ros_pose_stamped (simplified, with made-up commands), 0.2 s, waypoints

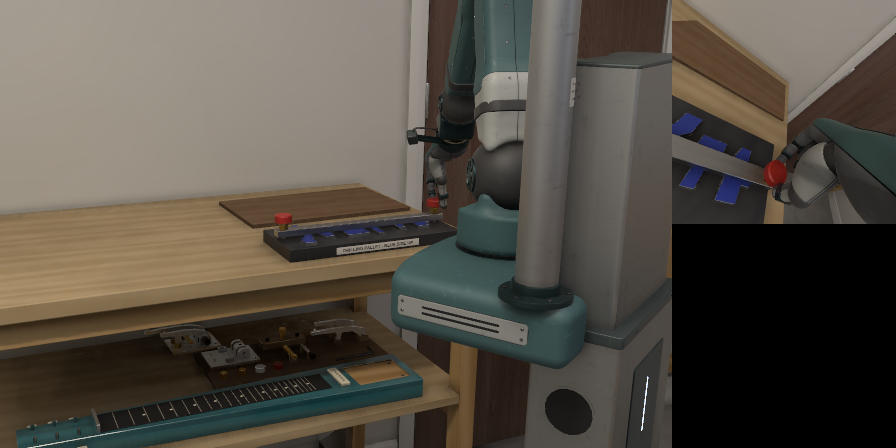R 360 -343 68, 0 -1 -100, 63 -77 1, 12, tips 5 27 123, 18 64 125, 6 44 70. Base. Camera -417 1090 454, 56 -79 -26, -81 -58 1
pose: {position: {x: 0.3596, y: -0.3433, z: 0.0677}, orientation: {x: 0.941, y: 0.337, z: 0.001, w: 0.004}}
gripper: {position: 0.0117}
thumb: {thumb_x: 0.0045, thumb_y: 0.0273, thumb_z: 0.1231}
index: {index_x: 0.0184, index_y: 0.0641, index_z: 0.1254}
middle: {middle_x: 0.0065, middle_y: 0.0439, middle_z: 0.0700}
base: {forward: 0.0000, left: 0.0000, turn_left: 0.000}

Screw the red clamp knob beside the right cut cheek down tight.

pose: {position: {x: 0.3587, y: -0.3428, z: 0.0684}, orientation: {x: 0.942, y: 0.334, z: 0.003, w: 0.003}}
gripper: {position: 0.0149}
thumb: {thumb_x: 0.0151, thumb_y: 0.0223, thumb_z: 0.1241}
index: {index_x: 0.0180, index_y: 0.0671, index_z: 0.1253}
middle: {middle_x: 0.0065, middle_y: 0.0438, middle_z: 0.0692}
